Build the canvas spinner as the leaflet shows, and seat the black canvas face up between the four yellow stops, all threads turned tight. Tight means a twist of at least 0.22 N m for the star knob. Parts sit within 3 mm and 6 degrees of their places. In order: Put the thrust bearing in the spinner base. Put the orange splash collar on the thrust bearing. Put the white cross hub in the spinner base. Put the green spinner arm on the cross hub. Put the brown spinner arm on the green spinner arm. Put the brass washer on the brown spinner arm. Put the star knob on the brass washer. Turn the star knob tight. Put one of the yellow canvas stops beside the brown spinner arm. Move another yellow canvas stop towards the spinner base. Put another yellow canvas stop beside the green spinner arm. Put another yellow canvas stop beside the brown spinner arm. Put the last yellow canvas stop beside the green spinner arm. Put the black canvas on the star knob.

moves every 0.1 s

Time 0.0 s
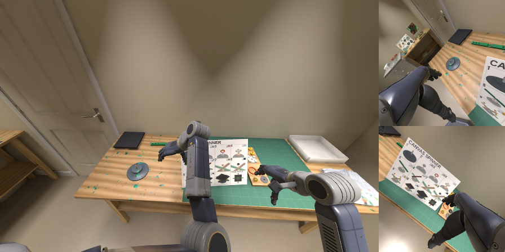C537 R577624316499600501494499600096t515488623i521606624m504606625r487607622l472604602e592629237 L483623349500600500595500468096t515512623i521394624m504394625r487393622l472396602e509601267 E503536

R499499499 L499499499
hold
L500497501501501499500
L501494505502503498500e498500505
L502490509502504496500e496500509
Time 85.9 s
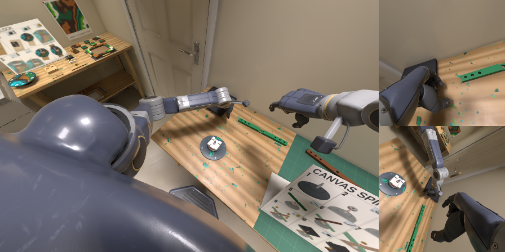C558 R580586313532591525439500580047t515505624i514589625m506543574r490540566l479539559e622575227 L562651368518597487456496410022t515479624i515428625m506457574r490460566l478461560e463599333 E534557

L547505480499506492500
L547505481499506493500
L547505481499506493500
L546505482500506493500e534497493
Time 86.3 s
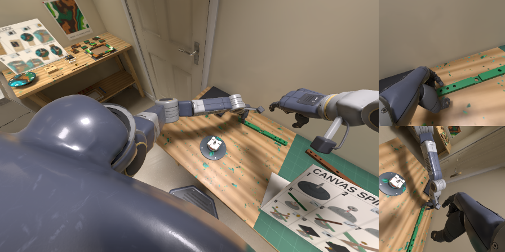C558 R580586313532591525439500580047t515505624i514589625m506543574r490540566l479539559e621575227 L584654359527595482448499415022t515479624i515428625m506457574r490460566l478461560e478599331 E534557

L543504483500506493500e533495493
L536503486499505494500e529495492
L527502489499504495500e523497492
L514500494e513498495
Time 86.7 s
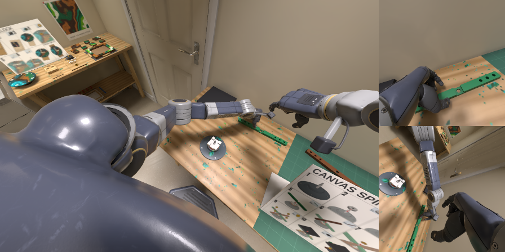C558 R580586313532591525439500580047t515505624i514589625m506543574r490540566l479539559e621575227 L601656352533592478441503420022t515479624i515428625m506457574r490460566l478461560e490597328 E534557

hold
hold
hold
hold
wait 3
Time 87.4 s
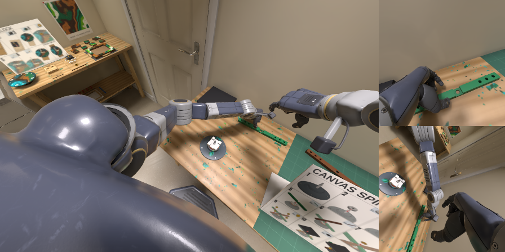C558 R580586313532591525439500580047t515505624i514589625m506543574r490540566l479539559e621575227 L602656353534592479441503419022t515479624i515428625m506457574r490460566l478461560e491597328 E534557

hold
R497499500
L498500499
hold
hold
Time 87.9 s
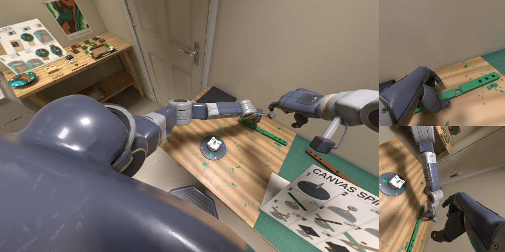C558 R580586313532591525439500580047t515505624i514589625m506543574r490540566l479539559e621575228 L601656353534592479441503419022t515479624i515428625m506457574r490460566l478461560e491598328 E534557

hold
L500508498500500499500
L501518496
L500520497
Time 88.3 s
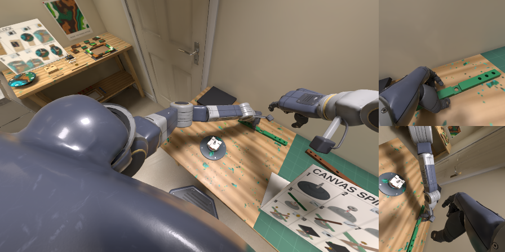C558 R580586313532591525439500580047t515505624i514589625m506543574r490540566l479539559e621575228 L602661352534591478441503420022t515479624i515428625m506457574r490460566l478461560e492599326 E534557

L500515499
L499508499
hold
hold
hold
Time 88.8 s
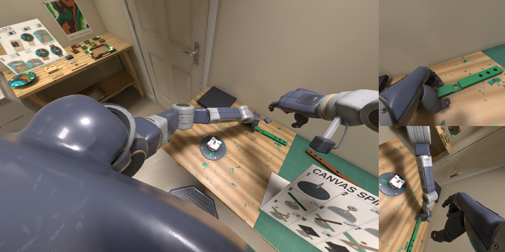C558 R580586313532591525439500580047t515505624i514589625m506543574r490540566l479539559e621575228 L602665352535591478441503419022t515479624i515428625m506457574r490460566l478461560e493600325 E534557

hold
Lt500495500i500504500
hold
Lt500495500i500504500
Lt500496500i500504500
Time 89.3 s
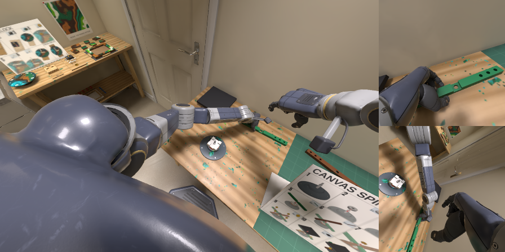C558 R580586313532591525439500580047t515505624i514589625m506543574r490540566l479539559e621575228 L602665352535591479441503419015t515474624i515432625m506457574r490460566l478461560e493600325 E534557

Lt500496500i500504500
Lt500496500i500504500
Lt499496500i500505500
Lt499500500i500501500
Lt501486496i502514496m500500499r500500498l501500498
Lt503472489i505528488m500500497r500500497l501500497
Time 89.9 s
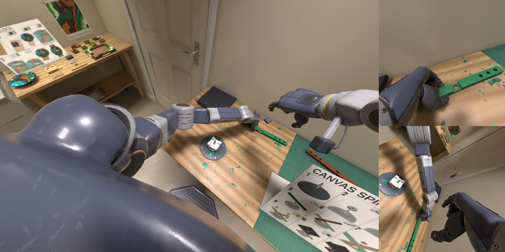C558 R580586313532591525439500580047t515505624i514589625m506543574r490540566l479539559e621575228 L602665352535591479441503419010t515470624i515435625m506457574r490460566l479461560e493600325 E534557

Lt505463482i507536482
Lm500500497r500500497l501500497
L498494499t504464483i507536482m500500497r500500497
L495486498m500500497r500500497l500500498
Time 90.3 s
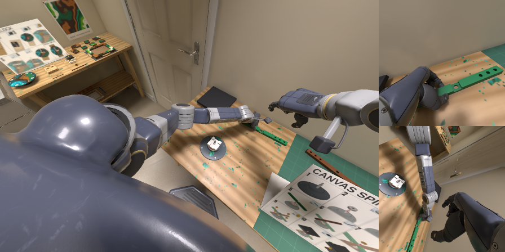C558 R580586313532591525439500580047t515505624i514589625m506543574r490540566l479539559e621575228 L602664352535591479441503419007t516468624i515436625m506456570r490460562l479461556e493600325 E534557

L485481495500501499500m500500497r500500497l500500498
L469482490e462507510
L458485486499501499500m500500497r500499497l500499498e453511507
L454487484499502499500
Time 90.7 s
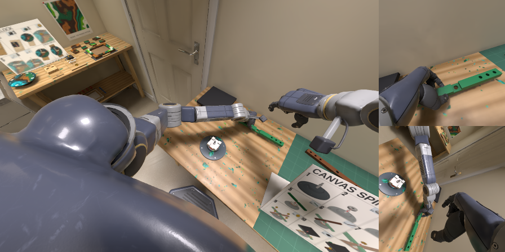C558 R580586313532591525439500579047t515505624i514589625m506543574r490540566l479539559e621575228 L590657348535591478440504420007t515468624i515436625m507456567r491460559l479460554e478603328 E534557

L454488484499502499500m500500497l500499498
L454489484498502499500r499499498l500499498
L454489484498502499500e454509489
L454488484m500499498r499499499l500499499e455506487
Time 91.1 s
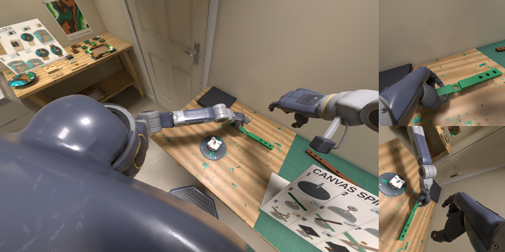C558 R580586313532591525439500579047t515505624i514589625m506543574r490540566l479539559e621575228 L570651342537590476439504421007t515468624i515436625m507456564r490458556l478459551e456610324 E534557

L454489484499502499500e456504484
L454489484498502499500e456501482
L453489484498502500500e457498481
L454489484499502500500e456493481
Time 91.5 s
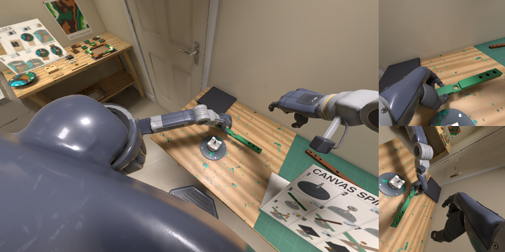C558 R580586313532591525439500579047t515505624i514589625m506543574r490540566l479539559e622575228 L550646335538589474437504422008t515468624i515436625m507455562r490458556l478458551e437611315 E534557

L454489484499502499500e456487482
L455489484498502499500
L460490486498502500500
L470492489
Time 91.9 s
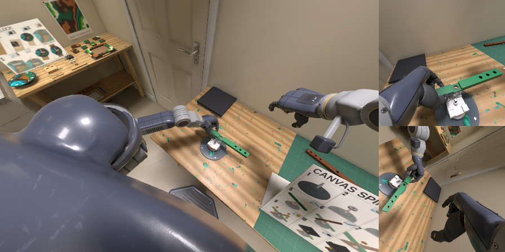C558 R580585313532591525439500579047t515505624i514589625m506543574r490540566l479539559e622575228 L532641329539588473436504423008t515468624i515436625m507455562r490458556l478458551e418605306 E534557

L481496493499501500500
L492499497
hold
hold
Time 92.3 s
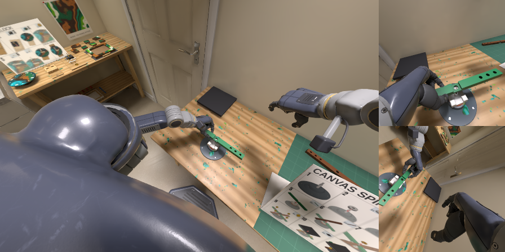C558 R580585313532591525439500580047t515505624i514589625m506543574r490540566l479539559e622575228 L527640327539588472435504424008t515468624i515436625m507455562r490458556l478458551e413602303 E534557

hold
hold
Lt506464483r500499499
hold
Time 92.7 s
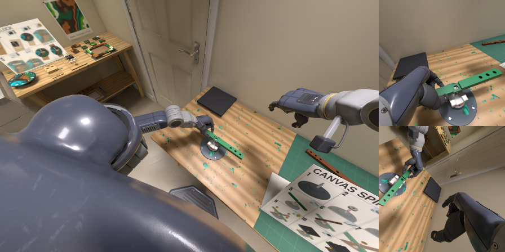C558 R580585313532591525439500580047t515505624i514589625m506543574r490540566l479539559e622575228 L527640327538588471435504424008t515468624i515436625m507455562r490458556l478458551e413602303 E534557

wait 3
L500499499
hold
hold
L500500498501500501500
